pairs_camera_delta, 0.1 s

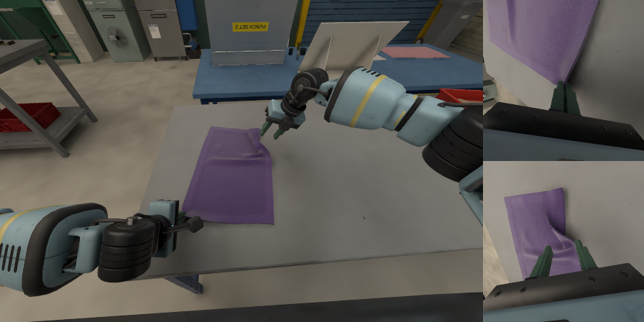R 98 -96 605, -35 46 81, 94 17 31, 44. L -169 153 478, 4 8 100, -4 100 -8, 3. Base. Head -3 48. Camera 480, 0 -67 -74

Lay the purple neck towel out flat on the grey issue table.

R: position x=-13 y=-6 z=+1 rotation rx=+4.0 ry=+4.4 rz=-2.6 | L: position x=+0 y=+0 z=+0 rotation rx=-0.1 ry=+0.0 rz=+0.0 grip=+1 | base forward=+0 left=+0 turn_left=+0.0
